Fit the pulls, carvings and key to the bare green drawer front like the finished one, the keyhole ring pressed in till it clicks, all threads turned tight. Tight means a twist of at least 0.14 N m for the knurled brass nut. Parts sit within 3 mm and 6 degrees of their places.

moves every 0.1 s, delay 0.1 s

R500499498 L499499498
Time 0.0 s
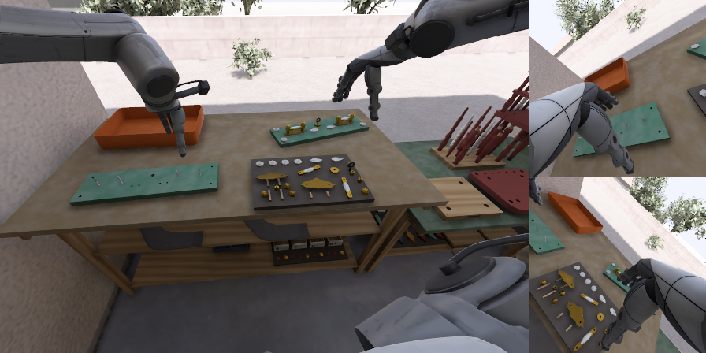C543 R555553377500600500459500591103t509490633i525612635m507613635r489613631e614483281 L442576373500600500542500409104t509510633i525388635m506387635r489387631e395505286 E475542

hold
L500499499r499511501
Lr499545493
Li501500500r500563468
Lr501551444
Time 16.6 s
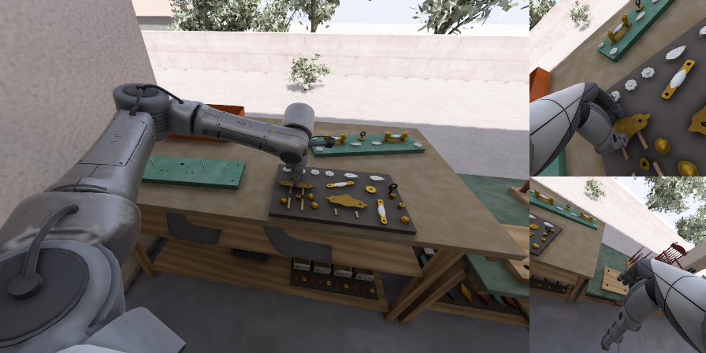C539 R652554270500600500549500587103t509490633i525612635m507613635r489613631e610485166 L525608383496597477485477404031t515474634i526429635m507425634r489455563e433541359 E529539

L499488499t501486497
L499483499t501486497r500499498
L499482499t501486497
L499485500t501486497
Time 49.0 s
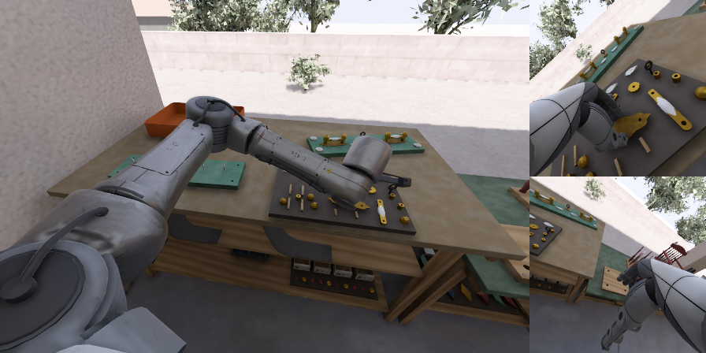C539 R652555270500600500549500587103t509490633i525612635m507613635r489613631e609485166 L561608362500600500469500405031t515472634i525426635m506424635r489456564e467549360 E529539

Lt501483495r500499498
Lt501483495
Lt501483495r500499498
Lt501483496r500499499
Lt501483496
Lt501483496
Lt501483495
L499499500t501483495
L499497500t501483495
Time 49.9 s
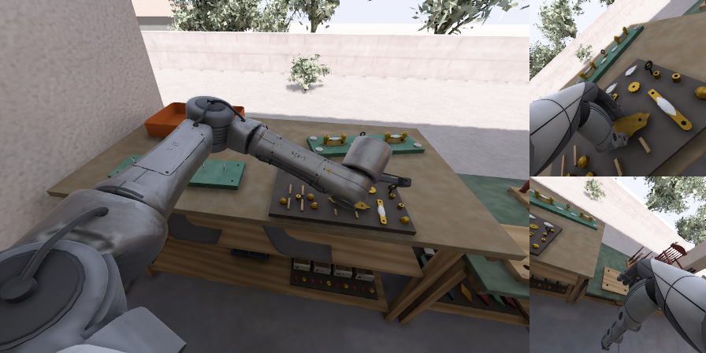C539 R652555270500600500549500587103t509490633i525612635m507613635r489613631e609485166 L561608362500600500469500405031t515472634i526426635m506424635r489454560e467549360 E529539

L499491500t501483495
L499485499t501483495
L499482499t501483496
L499482499t501483496
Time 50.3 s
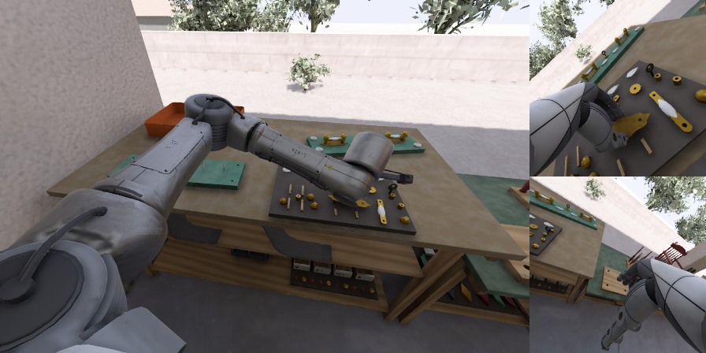C539 R652555270500600500549500587103t509490633i525612635m507613635r489613631e609485166 L561604361500600500469500405031t515472634i526426635m506424635r489454560e466546360 E529539

L499486500t501483496e500491500
L499492500t501483495e500493500
Lt501483495
Lt501483495
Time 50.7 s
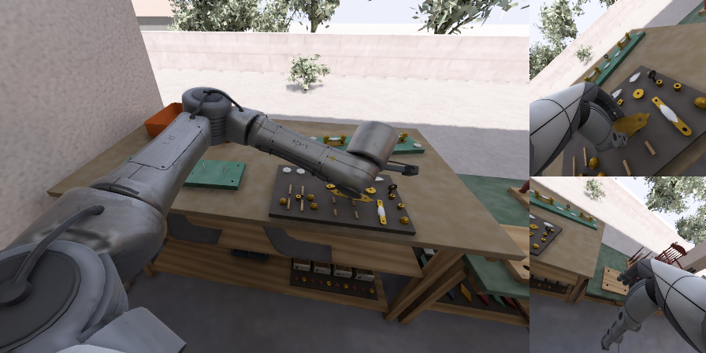C539 R652555270500600500549500587103t509490633i525612635m507613635r489613631e609485166 L562600362500600500469500405031t515472634i526426635m506424635r489454560e466543360 E529539

Lt501483495
Lt501483495
Lt501483495
L498495500t501483495
L498489500t501483495
L489484503t501483495
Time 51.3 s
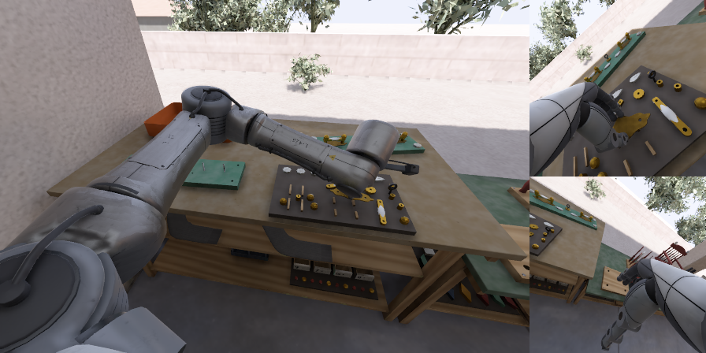C539 R652555270500600500549500587103t509490633i525612635m507613635r489613631e609485166 L561599362500600500469500405031t515472634i526426635m506424635r489454560e466542360 E529539

L475482509500499500500t501483495
L461486514500498499500t501483496
L452492517500497499500t501483496e453493501
L448497519500497500500t501483495e451494498
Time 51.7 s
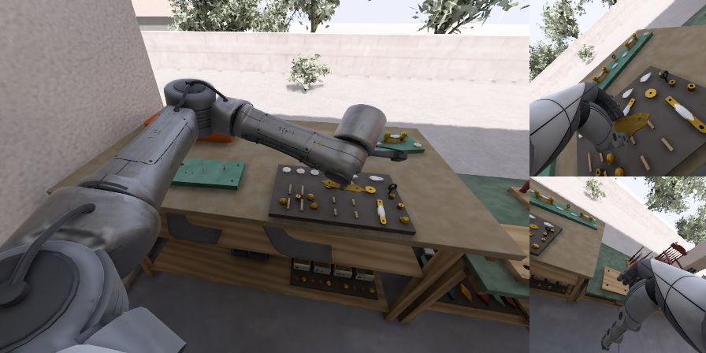C539 R652555270500600500549500587103t509490633i525612635m507613635r489613631e609485166 L550593366501600500471500404031t515472634i526426635m506424635r489454560e451539360 E529539

L447498520500497501500t501483495e450495495
L448499519499498500500t501483495e449497492
L448499519499497500500t501483495e450496489
L447499519500497500500t501483495e451495486
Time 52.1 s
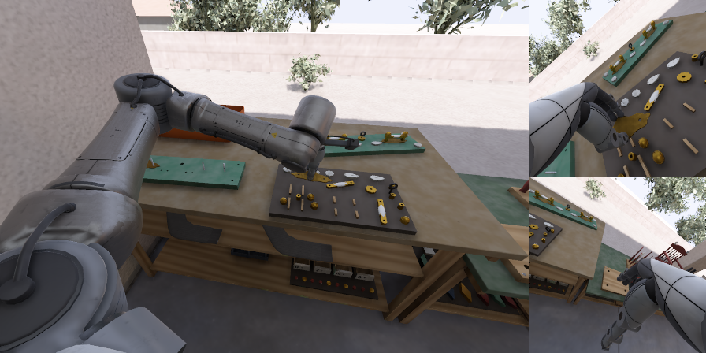C539 R652554270500600500549500587103t509490633i525612635m507613635r489613631e609485166 L528592375501600500474500403031t515472634i526426635m506424635r489454560e428537357 E529539

L448499519500497500500t501483495
L448499519500497500500t501483495
L448500519500497501500t501483495
L448499519500497501500t501483496
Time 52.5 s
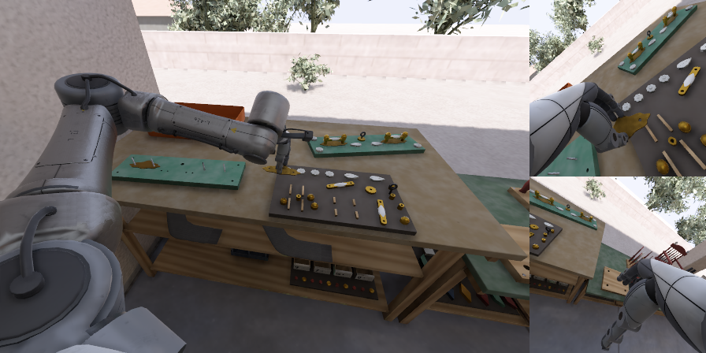C539 R652555270500600500549500587103t509490633i525612635m507613635r489613631e610485166 L506593383501600500479500402031t515472634i526426635m506424635r489454560e408535349 E529539

L448499519500497500500t501483496
L448499519500497500500t501483495e463489473
L447499519500497500500t501483495e469488473
L448499519500497500500t501483495
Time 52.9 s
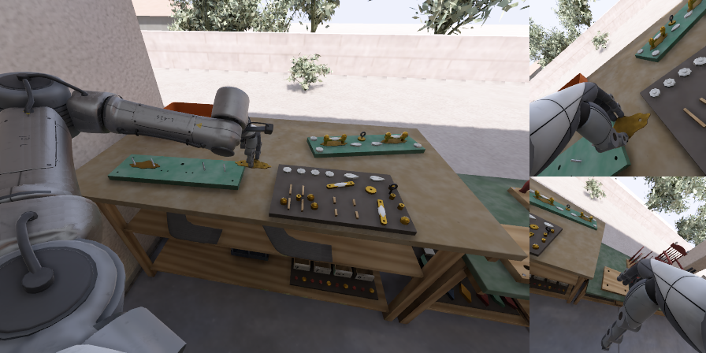C539 R652554270500600500549500587103t509490633i525612635m507613635r489613631e610485166 L483593392501600500483500401031t515472634i526426635m506424635r489454560e392530337 E529539

L449499519500497500500t501483495
L450500518500497500500t501483495
L452503517500497500500t501483495
L462507514t501483495
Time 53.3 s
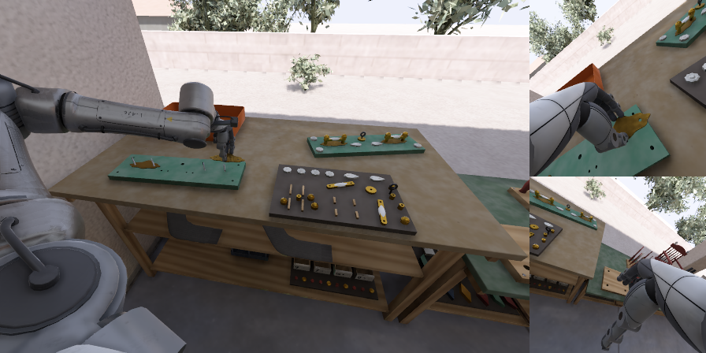C539 R652554270500600500549500587103t509490633i525612635m507613635r489613631e610485166 L462593400501600499487499401031t515472634i526426635m506424635r489454560e382527326 E529539

L477512508501498500500t501483495
L490513503t501483495
L497509500t501483495
L499505499t501483496
